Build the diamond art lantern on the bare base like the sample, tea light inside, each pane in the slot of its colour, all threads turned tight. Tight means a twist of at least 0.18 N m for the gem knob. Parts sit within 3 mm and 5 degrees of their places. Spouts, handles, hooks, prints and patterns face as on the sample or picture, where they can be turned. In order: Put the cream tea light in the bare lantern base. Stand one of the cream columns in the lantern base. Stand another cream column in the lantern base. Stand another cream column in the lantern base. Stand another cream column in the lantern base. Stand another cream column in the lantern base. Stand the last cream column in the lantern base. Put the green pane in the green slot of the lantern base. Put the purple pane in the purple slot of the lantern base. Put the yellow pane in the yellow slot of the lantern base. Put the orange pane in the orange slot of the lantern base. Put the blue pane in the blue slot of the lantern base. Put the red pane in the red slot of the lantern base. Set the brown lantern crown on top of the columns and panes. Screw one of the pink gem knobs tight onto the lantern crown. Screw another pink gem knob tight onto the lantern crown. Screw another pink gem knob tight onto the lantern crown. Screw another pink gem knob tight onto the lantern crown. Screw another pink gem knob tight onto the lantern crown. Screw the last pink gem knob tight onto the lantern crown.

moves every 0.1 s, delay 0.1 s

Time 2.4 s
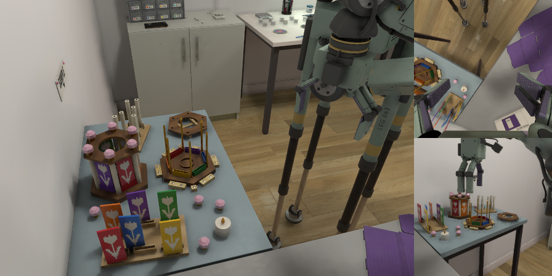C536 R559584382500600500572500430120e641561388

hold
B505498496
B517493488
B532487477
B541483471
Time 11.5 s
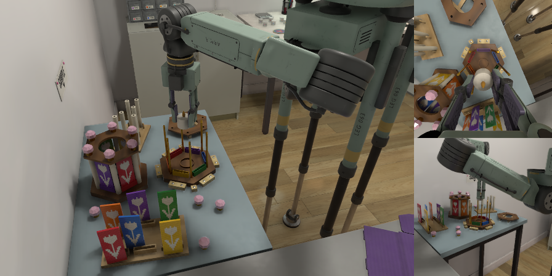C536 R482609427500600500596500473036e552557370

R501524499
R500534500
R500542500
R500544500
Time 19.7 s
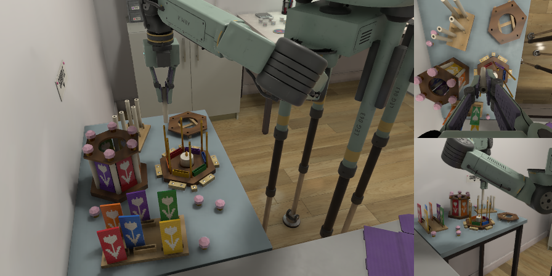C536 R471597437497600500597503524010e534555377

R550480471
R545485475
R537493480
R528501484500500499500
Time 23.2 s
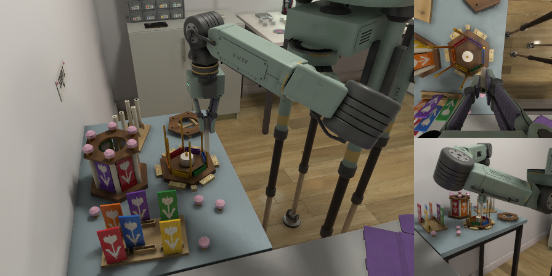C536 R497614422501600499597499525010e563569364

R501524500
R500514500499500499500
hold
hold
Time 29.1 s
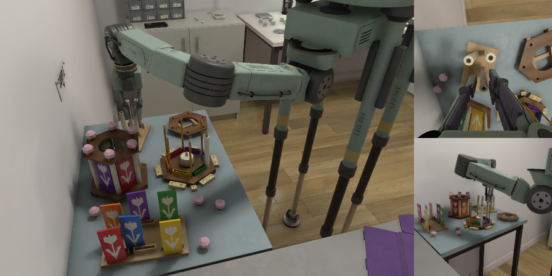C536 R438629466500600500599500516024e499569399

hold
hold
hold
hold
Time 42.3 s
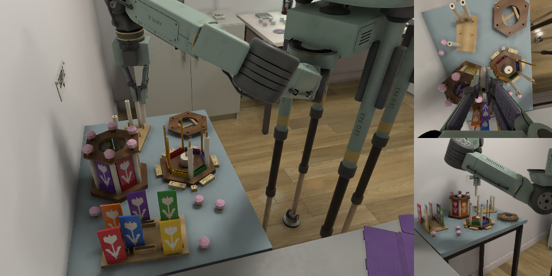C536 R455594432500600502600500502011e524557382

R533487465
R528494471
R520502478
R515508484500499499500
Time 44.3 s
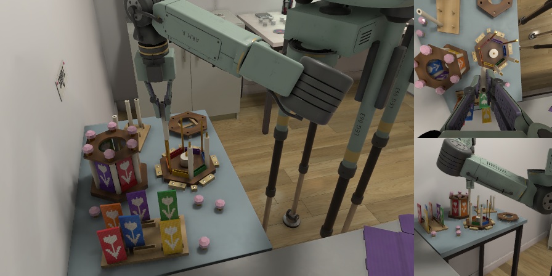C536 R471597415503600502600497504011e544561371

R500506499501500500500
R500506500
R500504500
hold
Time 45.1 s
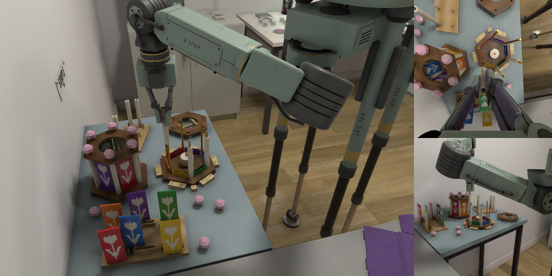C536 R471601415501600502600499504011e545563370

R501533500499500501500
R500538500
R500537500499500501500
R500530499
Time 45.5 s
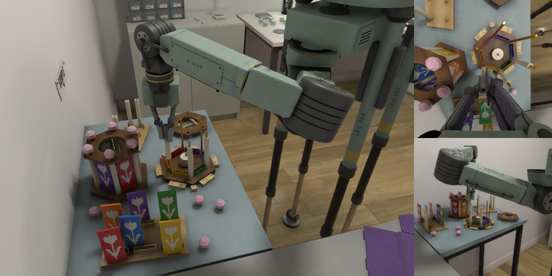C536 R471615416500600500600500504010e546568367

R500521499499500501500
R499511500
hold
hold
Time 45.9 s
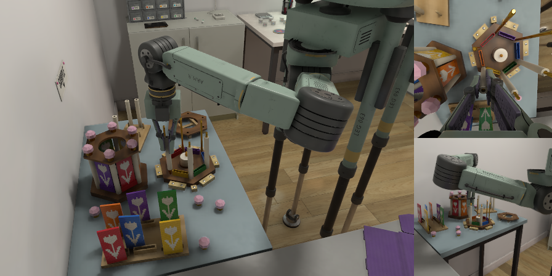C536 R471623416499600499600501504010e546572366

hold
R500500499
R500500499500500501500
R500502498
R500504499
R499506499
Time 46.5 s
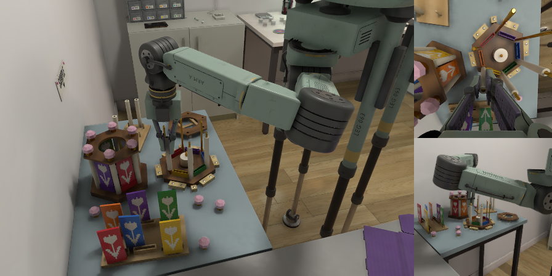C536 R471623416499600499600502504010e547573366

R499506499500500500500
R500506499
R500507499501500500500
R500507499501500499500
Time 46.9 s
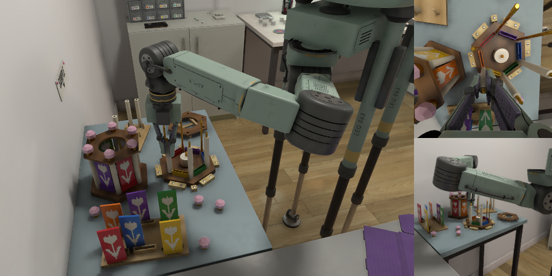C536 R471626416499600500600501504010e546574366

R500506499
hold
hold
hold
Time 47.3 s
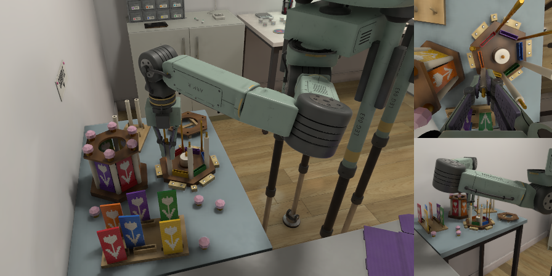C536 R471628416500600500600500504010e546575365

R500500499500500500513
hold
hold
hold
R500500501
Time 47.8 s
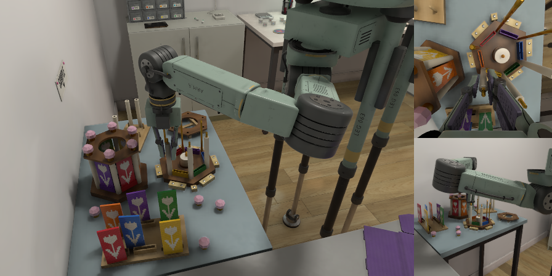C536 R471628415500600500600500504022e547575365

hold
R500496500
R500487500
R500474500
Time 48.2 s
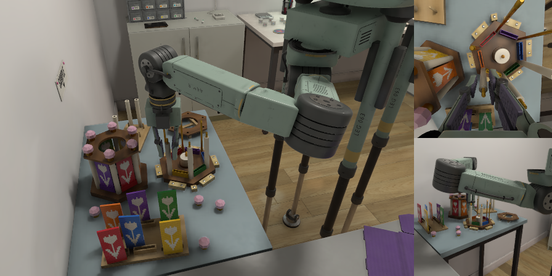C536 R471627415500600501600500504023e546575365

R499460500
R493456506
R482461515
R469472526
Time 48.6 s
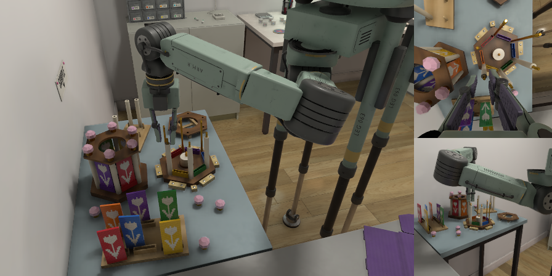C536 R470613416499600501600501504024e545568368

R459483535
R452492541
R450498542
R450502541
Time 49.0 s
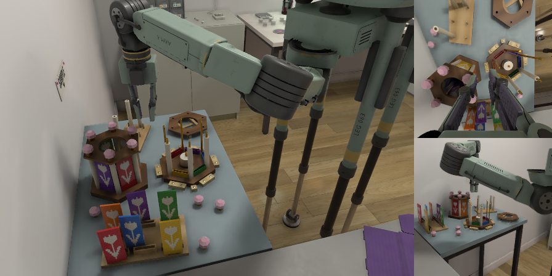C536 R455604429500600501600500504024e527562378

R454505538
R460509534
R466512528499500501500
R474516521
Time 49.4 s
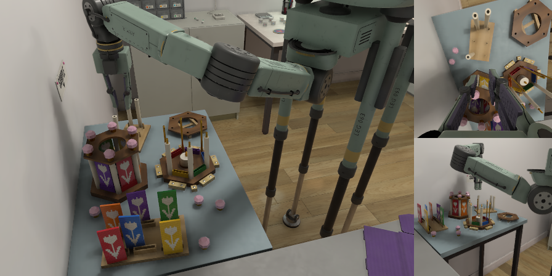C536 R436606445501600500600499504024e507562393

R481519516
R488521509
R494520504
R498515500
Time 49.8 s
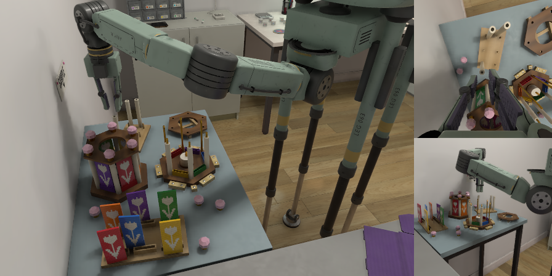C536 R427613452500600500600500504024e500565400

hold
R500502500
hold
hold
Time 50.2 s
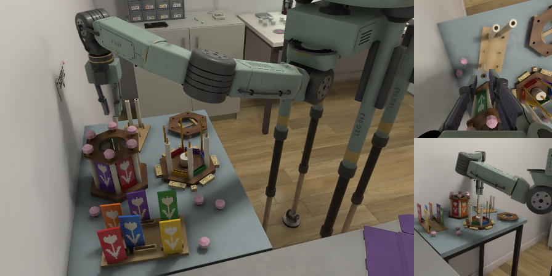C536 R427617452500600500600500504023e499567400

hold
R500506500
R500513501501500500500
R500521501
R500524500
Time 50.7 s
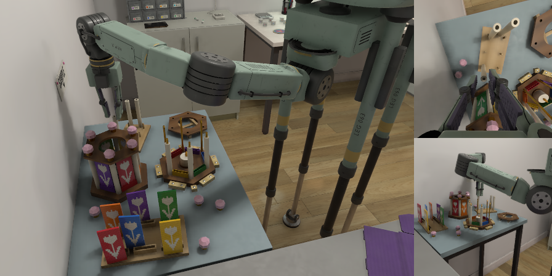C536 R427620453500600500600500504024e499568399

R500522500
R500515500
R500509500
R500506500500500500476
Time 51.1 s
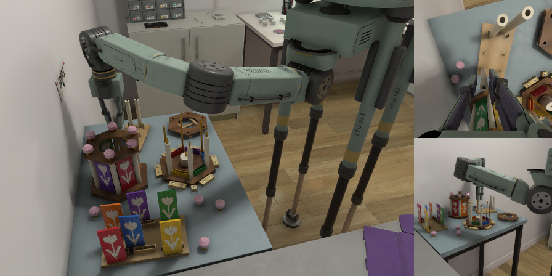C536 R427628453500600500600500504023e499572398

R500503500
hold
hold
hold
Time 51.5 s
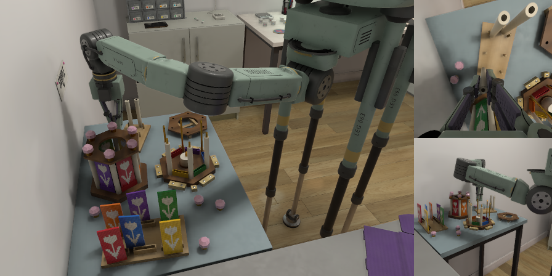C536 R427629453500600500600500504012e499573398

R500500500
hold
hold
hold
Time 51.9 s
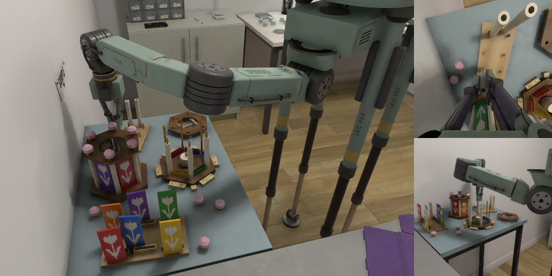C536 R427629453500600500600500504011e499573398

hold
R500491500
R502480500500499500500
R510467498500494500500
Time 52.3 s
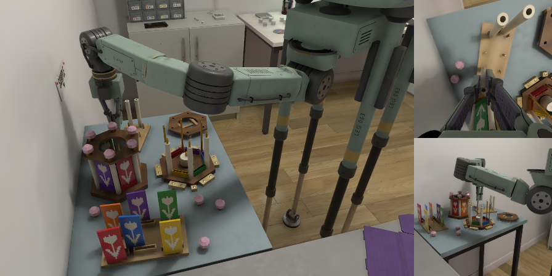C536 R427627453500600500600500504010e499572398

R521458495500488500500
R537455492499480500500
R550459489499473500500
R557466487500468500500e539481472
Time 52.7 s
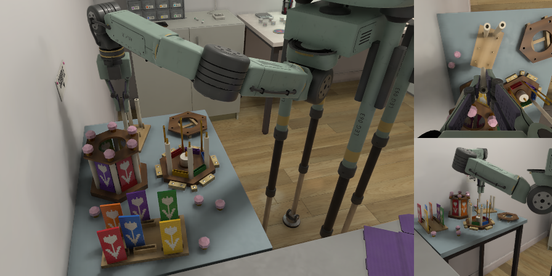C536 R438610450499600499597501525010e505563394

R561468486500464500500e544484471
R562471486500462500500e542491473
R562473486500463500500e543491477
R562476485500465500500
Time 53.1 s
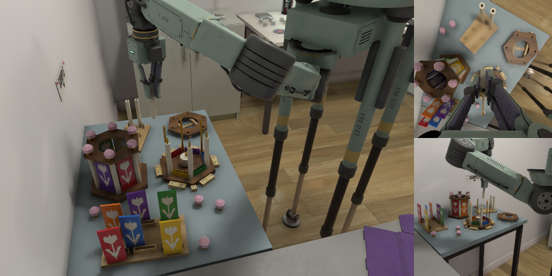C536 R462597445497600499573503568010e523556383

R560479486500468500500
R553485488500474499500
R544492490501481499500
R533501492501487499500
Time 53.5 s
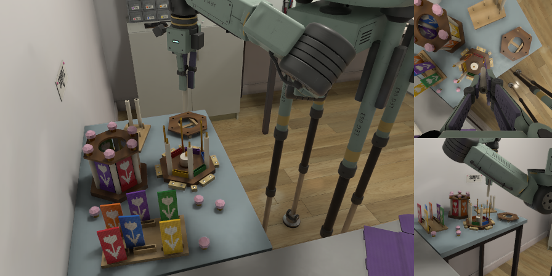C536 R485590440497600497540504592010e544550376

R525507495500491500500
R514513497500494499500
R506514499500496499500
R502511499
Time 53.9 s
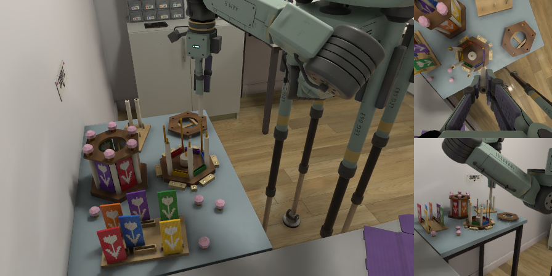C536 R494593438497600497528503596010e554550373

hold
hold
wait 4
R499500500
R498501500501500500500
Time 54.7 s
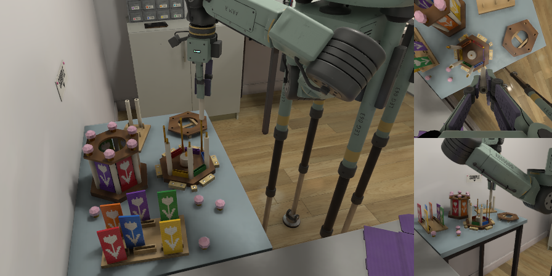C536 R495595438498600497527503596010e555551373

R498503500
R499504500
R500505500
R501506500
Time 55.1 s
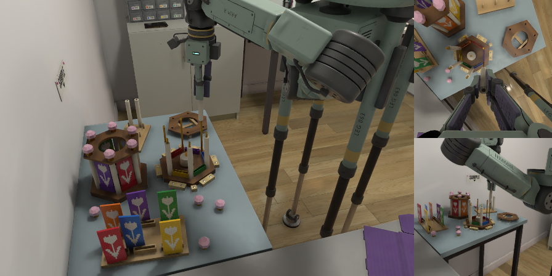C536 R494596438498600498527502596010e555551373

R500500500
hold
hold
hold
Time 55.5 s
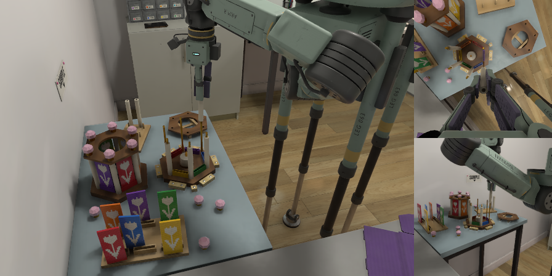C536 R494596438498600498527502596010e555551373

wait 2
R501500500
hold
R501499500e496507497
Re492512495
R500501500e491513495
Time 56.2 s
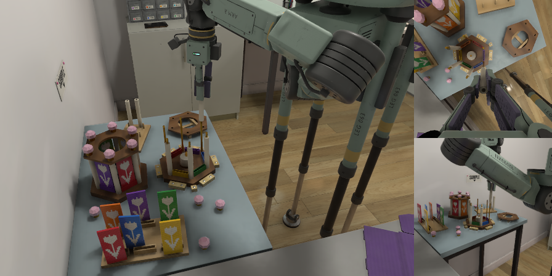C536 R494596438497600498527503596010e554552372

R500504500e494508497
R501505500e497505498
R501506500
R500506500
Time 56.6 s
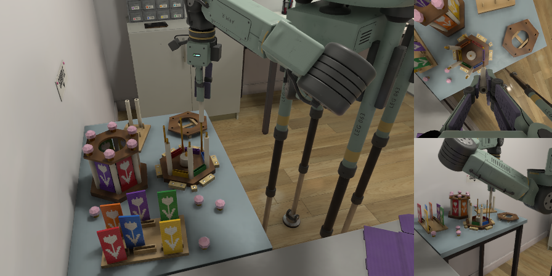C536 R494597438497600498527503596010e552556371

R500506500
R500504500
hold
hold
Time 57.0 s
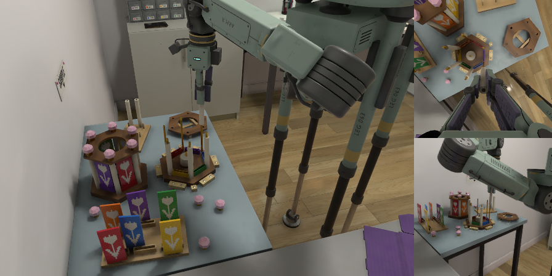C536 R494600438497600498527503596010e552557370

hold
R498506499501500498500
R497513498502500497500
R497525498502500498500
R499533500
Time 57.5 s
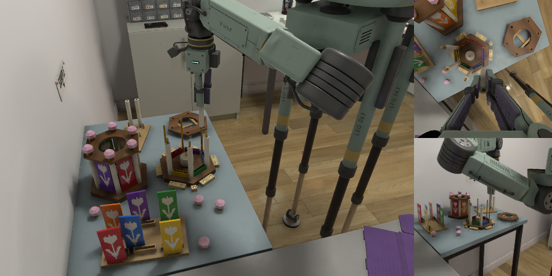C536 R494602437500600499527501596010e551558370

R500538500501500500500
R500538500501500499500
R500529500501500499500
R501520500
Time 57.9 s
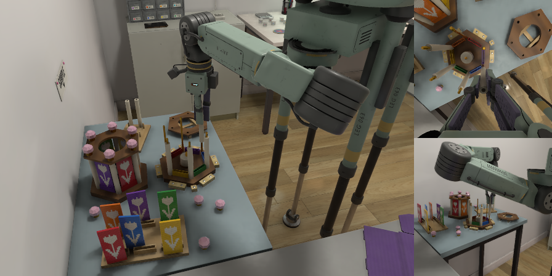C536 R494617437501600501527499596010e550565367

R501511500
hold
hold
hold
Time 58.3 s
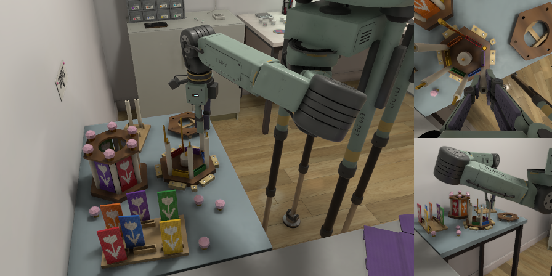C536 R494623437501600501527499596010e550567367

R500500501
R499501501501500499500
R499503500
R500505500
R500507500
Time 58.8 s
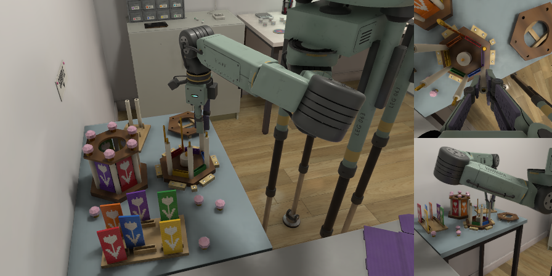C536 R494623437502600502527498596010e550567367

R500506500
R500506500500500501500
R500506500
R500506500
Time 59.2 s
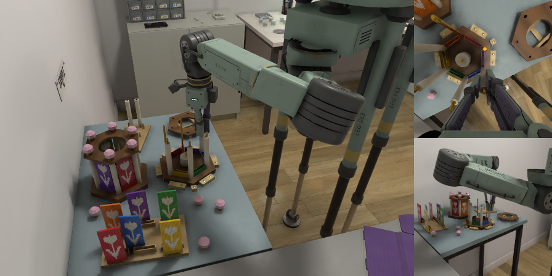C536 R494626437501600502527498596010e550568366

R500505500499500500500
R500504500
hold
hold
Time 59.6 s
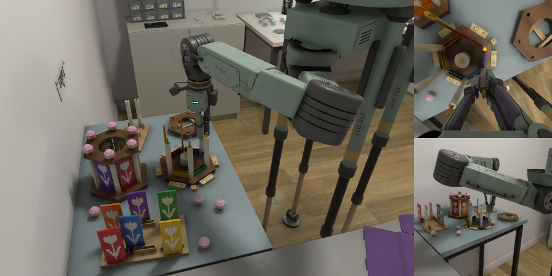C536 R494628437501600501527499596010e549569366

R500500500500500501513
hold
hold
hold
hold
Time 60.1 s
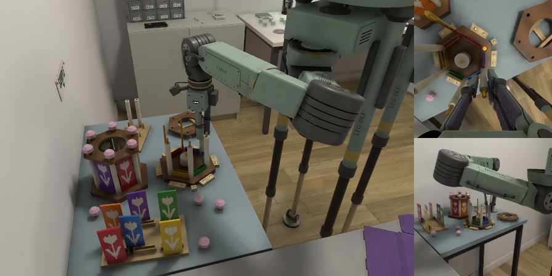C536 R494628437500600501527499596022e550569366

hold
R500498500
R500492500
R500484500
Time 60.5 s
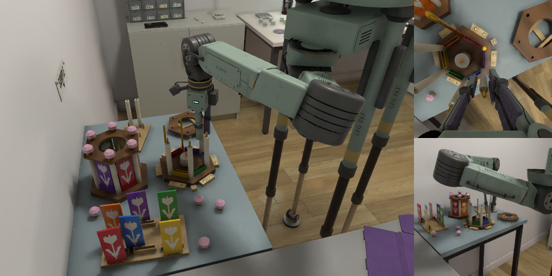C536 R494627437500600501527499596024e550569366

R500470500
R498461501
R489460508
R478468517
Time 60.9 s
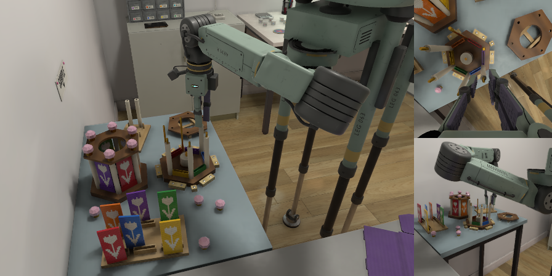C536 R493614438500600501527499596024e551564368

R465477528e455482522
R456485534e441495526
R451492538e436504529
R449497539e441503534
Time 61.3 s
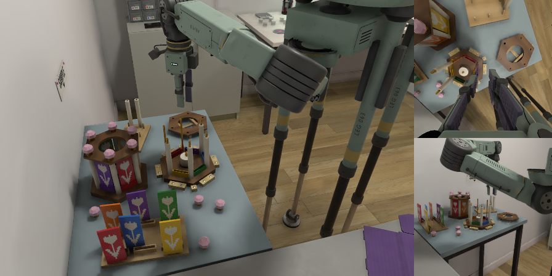C536 R478605449501600501527499596024e534558375

R450500539e450498537
R451502537
R453504536
R457507533499500502500
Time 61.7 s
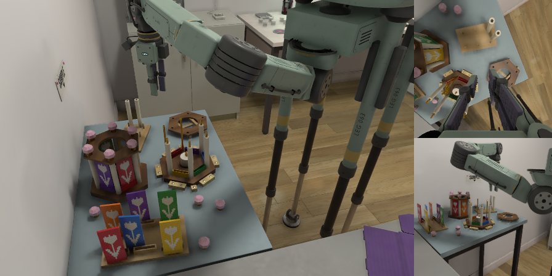C536 R457605465501600501527499596024e512558391

R463510529
R469512523
R476515517
R482517512
